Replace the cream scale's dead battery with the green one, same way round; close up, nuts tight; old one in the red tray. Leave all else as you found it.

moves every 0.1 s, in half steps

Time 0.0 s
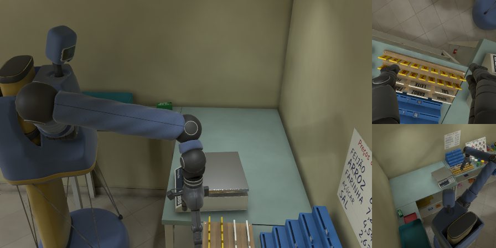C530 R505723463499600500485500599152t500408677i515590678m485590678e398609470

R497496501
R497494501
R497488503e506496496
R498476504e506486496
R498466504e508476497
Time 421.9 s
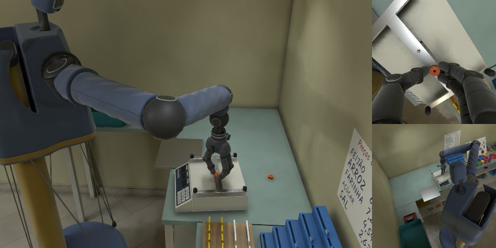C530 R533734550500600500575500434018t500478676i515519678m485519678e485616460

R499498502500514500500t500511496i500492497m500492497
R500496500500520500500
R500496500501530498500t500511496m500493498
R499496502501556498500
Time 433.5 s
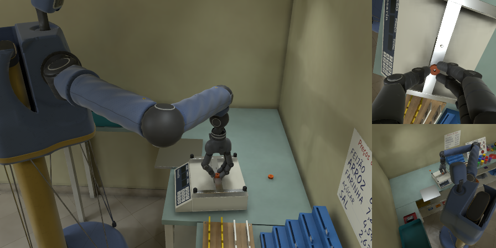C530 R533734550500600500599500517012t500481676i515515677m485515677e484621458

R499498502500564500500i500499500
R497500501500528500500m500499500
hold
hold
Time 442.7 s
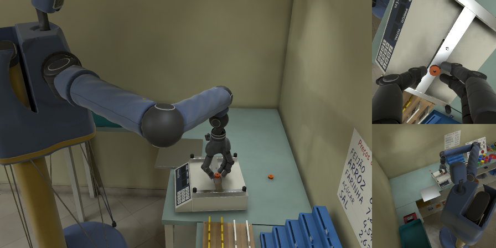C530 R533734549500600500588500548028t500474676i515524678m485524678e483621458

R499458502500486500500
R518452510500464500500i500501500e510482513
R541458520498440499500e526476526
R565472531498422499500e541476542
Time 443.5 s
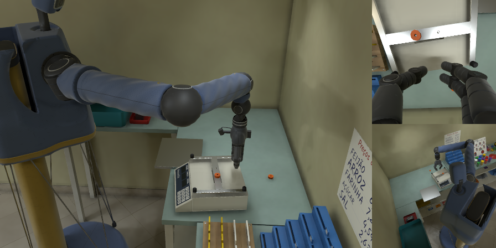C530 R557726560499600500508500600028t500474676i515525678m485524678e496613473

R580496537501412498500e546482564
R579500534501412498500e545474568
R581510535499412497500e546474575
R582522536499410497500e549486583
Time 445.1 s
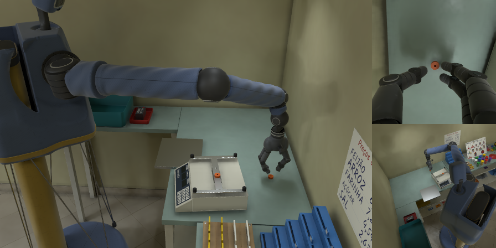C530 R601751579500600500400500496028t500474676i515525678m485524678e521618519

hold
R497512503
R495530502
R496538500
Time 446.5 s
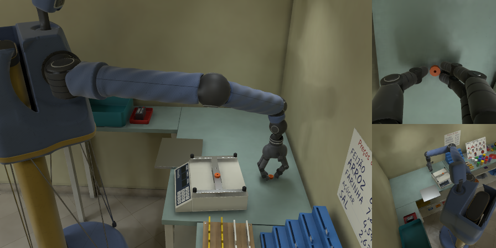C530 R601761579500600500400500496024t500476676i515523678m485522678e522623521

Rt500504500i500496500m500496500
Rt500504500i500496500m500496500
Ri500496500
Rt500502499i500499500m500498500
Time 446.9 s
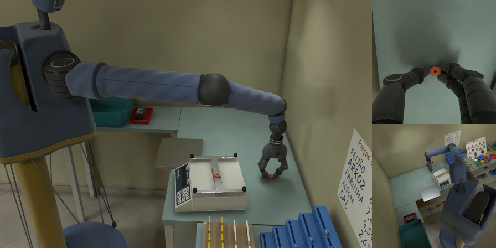C530 R601761579500600500400500496017t500480677i515519678m485519678e522623521

Rt500506497i500498498m500496498
R497494501t500509496i500496498m500494497
R497480501498496499500t500504498i500498499m500496498
R496460500498492499500t500504499m500495498e499500493
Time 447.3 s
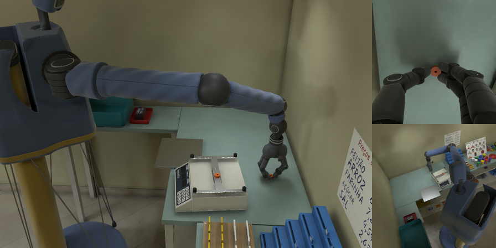C530 R601760579500600500400500495014t500482675i515517677m485519677e522623521

R489436500500484500500i500498500m500494498e494490480
R479418497500474500500t500505498e490470474
R455408493500456500500t500506498i500497499m500493498e482446462
R427410488499438502500t500508498i500496499m500492498
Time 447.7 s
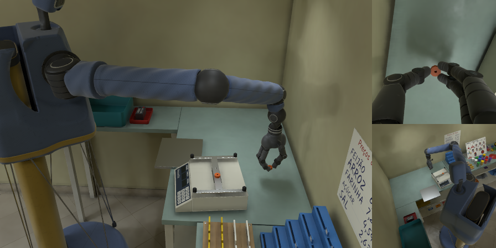C530 R596745578501600500403501475014t500482675i515517677m485519677e518615512

R411416483499426502500t500508497i500495498m500491497
R405422482499418502500t500508497
R397436481499412502500t500509497i500494499m500490497
R392446481499408502500i500495499e458464436
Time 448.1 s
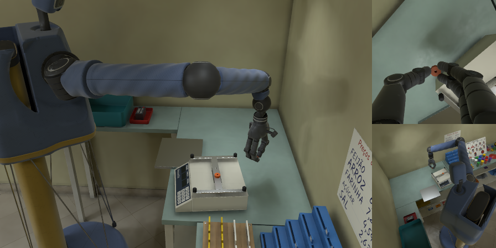C530 R577729574501600500433501426013t500482676i515516677m485519678e510604496

R389464480497406501500e460476441
R391476481497404501500e461486444
R395486480498406504500e462492446
R399486482498410504500
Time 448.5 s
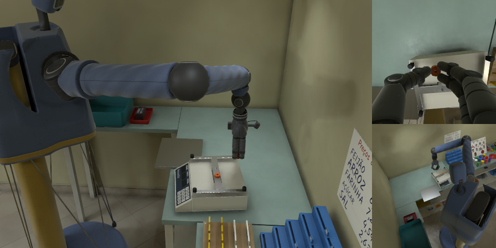C530 R555723569502600500496500400012t500482676i515516677m485519678e500600482

R409488484498420504500
R417490485499428502500
R429492488499440502500
R441494490499448502500e480504476
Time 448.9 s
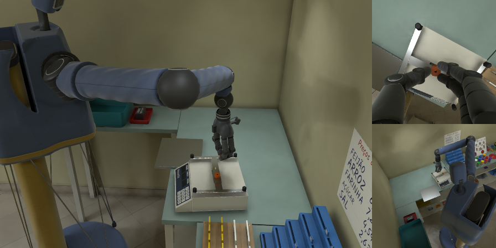C530 R538721566501600500547500412012t500482676i515516677m485519678e493601472

R461496494499458502500
R477500499499468502500
R489502500499482502500
R496498500t500507497i500497499m500491497
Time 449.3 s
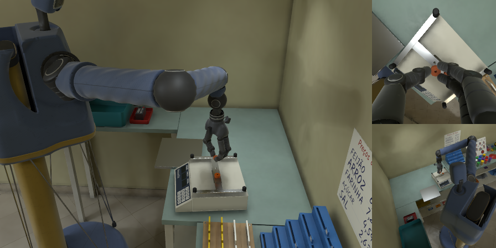C530 R532721565500600500567500426012t500482676i515516677m485519678e492601471

Rt500505498i500498499m500492497
hold
R497500501
R499514502m500493498
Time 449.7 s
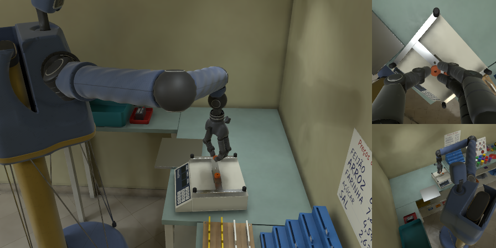C530 R532722564500600500567500426013t500482676i515516677m485518677e492601470

R499528502
R499536502e509526504
R499534502e505532498
R497526501e503530497
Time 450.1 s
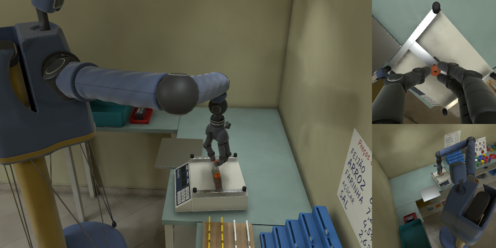C530 R533729565500600500567500426013t500482676i515516677m485518678e494605472

R496518500
Rt500506498i500497499m500496499
R497500501t500495502i500502502m500504502
R497498501
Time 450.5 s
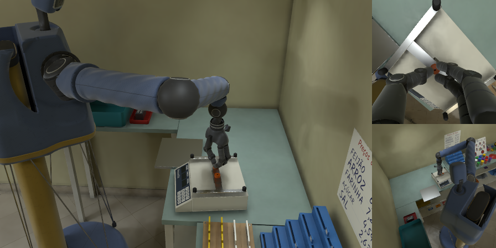C530 R533732565500600500567500426004t500487674i515514677m485512676e494607471

Rm500505502
R497498501t500498501m500506502
R499492502m500507503
R500488500m500507503
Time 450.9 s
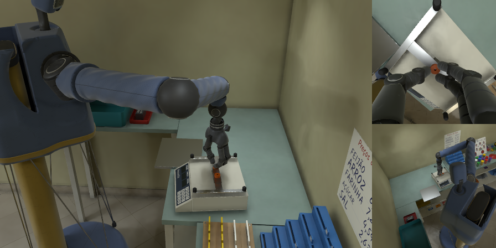C530 R533731565500600500567500426012t500481676i515517678m485516677e494607471

Rm500504502
R497496501m500499500
R497502503m500498499
R497504503
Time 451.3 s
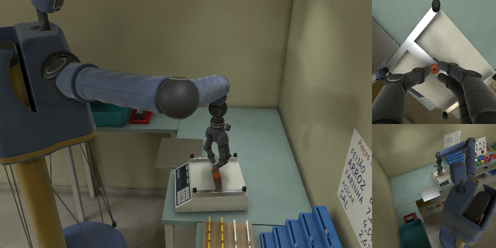C530 R533731565500600500567500426014t500481676i515517678m485518679e494607471

R497504501
R497502501
hold
hold
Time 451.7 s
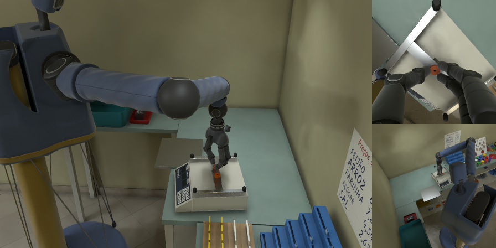C530 R533732565500600500567500426013t500481676i515517678m485517678e494607472

hold
R498506499500540500500
R498514499500580500500e501512498
R496512498500598500500e502512501
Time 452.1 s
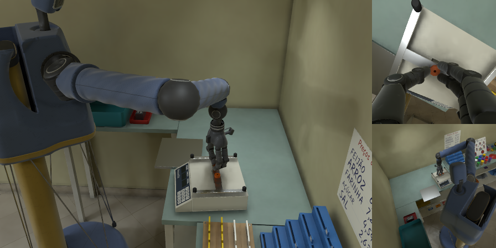C530 R533734565500600500536500407015t500480677i515517678m485519678e494608472

R498506499500600500500m500498500e501512498
R498502499500600500500t500502500
R500498500500598500500
R498498499500598500500t500503499m500497499e499510497
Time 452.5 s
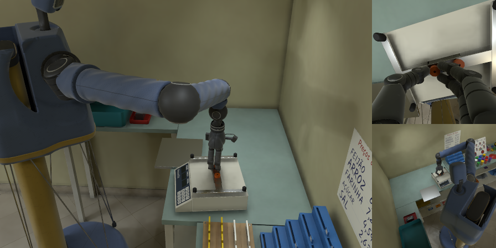C530 R533734564500600500464500407015t500480677i515517678m485518679e495611471

R498498499500598500500
R498498499501600498500t500504499i500500499e497506497
R498498499501600498500
R498496499500598500500t500504499
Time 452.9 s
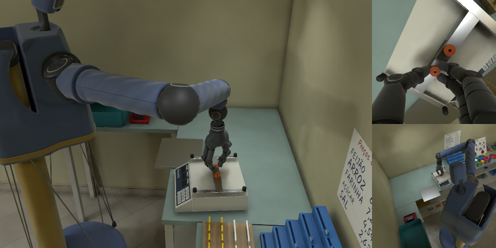C530 R533734564500600500411500454015t500480677i515517678m485518678e494612471

R498498499500598500500t500505499e498508495
R498498499500600500500t500505498m500497499
R498496499500598500500i500499500
R496498498502598501500e496506494
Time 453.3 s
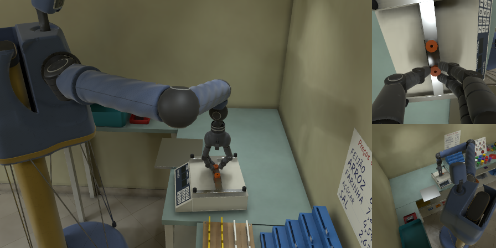C530 R534735564500600500403500525014t500481677i515518678m485518678e494613470

R496496500502598501500m500496498
R496496500500598500500
R496498500500600500500t500505498i500498500m500495498e500508500
R496496500500598500500
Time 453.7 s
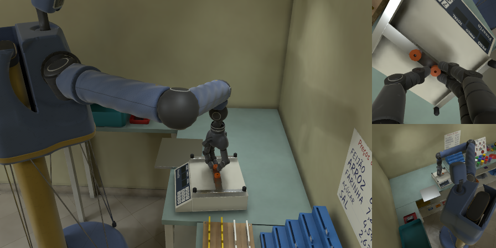C530 R533735563500600500445500583014t500481677i515518678m485518678e494614470

R497496501500598500500m500495499
R497496501500598500500e499510497
R497496503501600498500i500498500
R497496503501600498500m500495499e498504499
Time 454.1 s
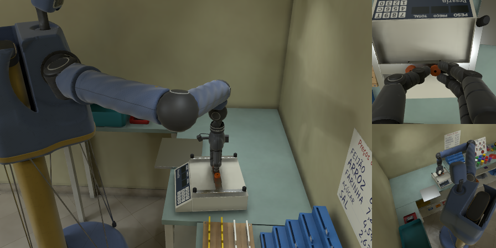C530 R533735563500600500514500599014t500481677i515517678m485517678e493616469

R497496501500598500500
R497496501500598500500
R497498501500600500500i500498499m500495498e499506497
R498496504501600498500t500506498
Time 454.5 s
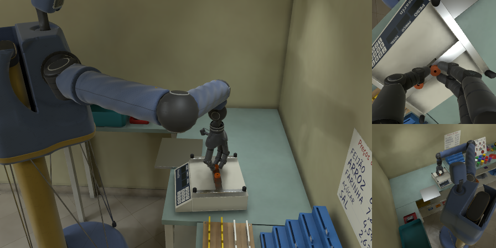C530 R532735564500600500576500565014t500481677i515517678m485517678e493617469

R499496502501584498500
R499496502502546501500i500498499
R499496502500514500500
Rt500507498
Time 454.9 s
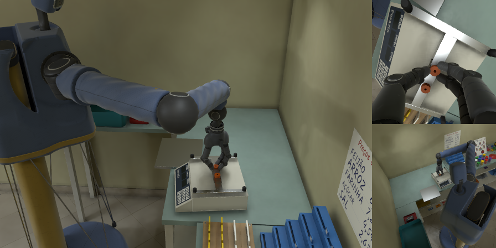C530 R532735564500600500592500540014t500480677i515517678m485517678e493617469

hold
R497496501500500500500
hold
Rt500507498
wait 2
R499496502500498500500t500502498i500503500m500501499
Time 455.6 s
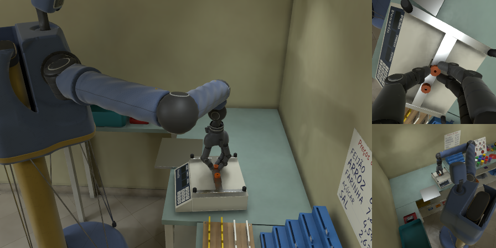C530 R532735564500600500592500540014t500481677i515517678m485517678e493617469

R501496503501496498500t500500498i500505500m500503499
R501492503501492498500t500499498i500506500m500504499
R499490502500486500500t500500498m500504500
R497492501500456500500t500500499i500502500m500504501
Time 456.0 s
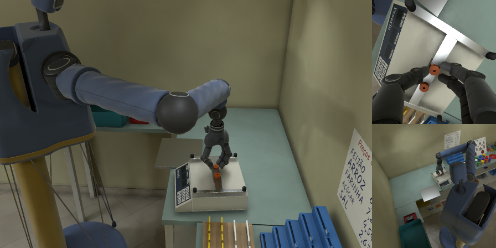C530 R533734564500600500588500548021t500479675i515523678m485521677e493617469

R498496499500424500500t500499499
R498496499498406499500t500499500e500496500
R498496499498402499500t500498500
R499496502500402500500t500498501
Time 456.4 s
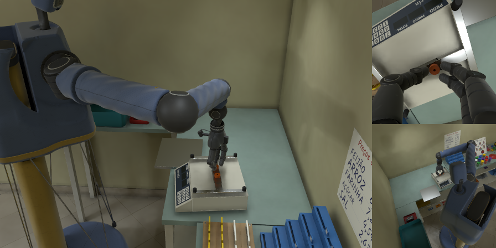C530 R533734564500600500537500593023t500477675i515523678m485523678e493617469

R499498502500402500500e497496497
R500498500498402499500t500499501
R499496502498400499500
R499496502498400499500t500500501e499496497
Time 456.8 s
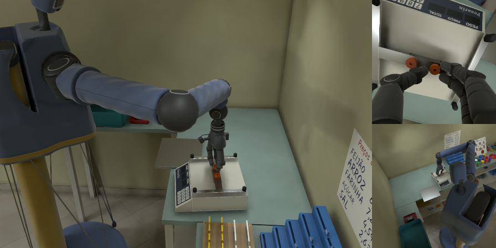C530 R533734564500600500466500594025t500476676i515523678m485523678e493616469

R497496501500400500500
R497496501500402500500e501496503
R499498502498402499500
R498498504499402497500
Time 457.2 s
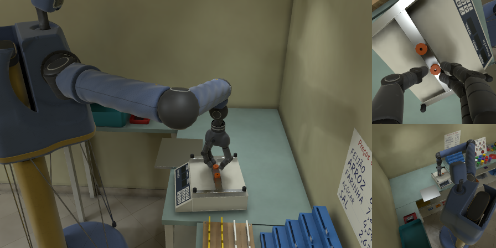C530 R534734564500600500412500548025t500476677i515523678m485523678e494614470

R497498503500400500500e497496497
R497496501500400500500
R499496502498402499500
R497496503498400499500e503498503
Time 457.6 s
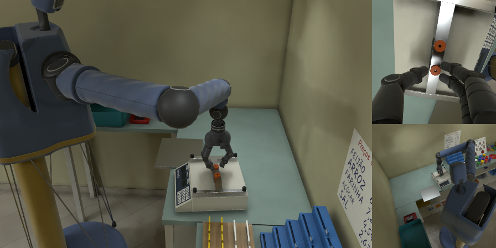C530 R534734564500600500403500477025t500476677i515523678m485523678e494614470

R497498503500400500500
R497496503500402500500e497492497
R495498502500402500500
R497496503499402497500
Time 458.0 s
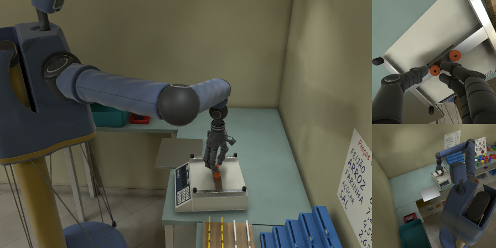C530 R533734564500600500443500418025t500476677i515523678m485523678e494612471

R495496502498402499500e499494497
R495496502500400500500
R497496503500400500500e501494503
R496498500500400500500
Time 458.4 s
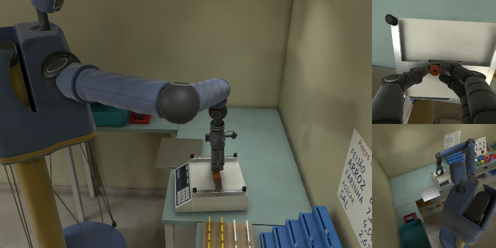C530 R533734565500600500513500401025t500476677i515523678m485523678e494611471

R497496501498402499500
R496498500498402499500e500498500
R496500500500400500500
R496500500500410500500e498496499
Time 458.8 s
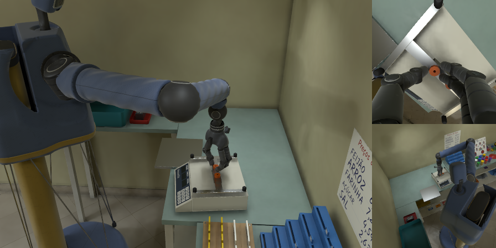C530 R533734564500600500575500434025t500476677i515523678m485523678e494610471

R496500498500446500500
R497498501
R497498501500498500500
hold
hold
R497496501
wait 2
R496496500
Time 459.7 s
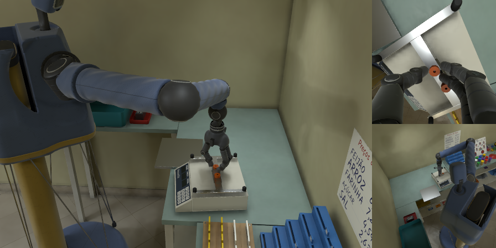C530 R533734564500600500584500446025t500476677i515523678m485523678e494609471

hold
hold
Rt500501500i500499500m500499500
R499496502500502500500t500505500i500495500m500495500
R500496500500504500500t500505500
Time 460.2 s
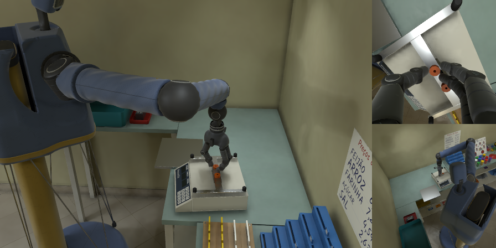C530 R533734564500600500584500446022t500477677i515522678m485522678e494609471

R497498501501506498500t500501500i500495500m500495500
R497498501501510498500t500503498i500499499m500500499
R497498501500512500500t500507497i500497498m500497498
R499496502500514500500t500512495i500494497m500494497
